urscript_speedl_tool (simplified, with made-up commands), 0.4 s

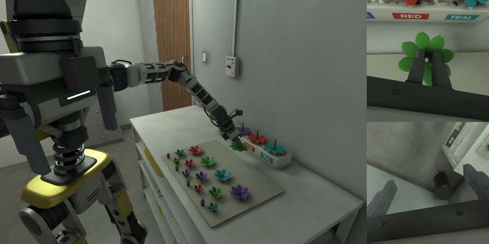R -152 133 247, 0 100 0, 38 0 92, 110. L 243 494 810, 53 84 12, 22 0 -97, 13. Base. Camera 583, -2 41 91, 100 5 0

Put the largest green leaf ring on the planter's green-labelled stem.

right: speedl(in_tool([0.000, 0.000, 0.000, 0.00, 0.00, 0.00]), a=5)
right: rq_move(0)
left: speedl(in_tool([0.093, -0.215, -0.026, 0.26, 0.00, -0.40]), a=5)
left: rq_move(235)
set_base([0.000, 0.000, 0.000])
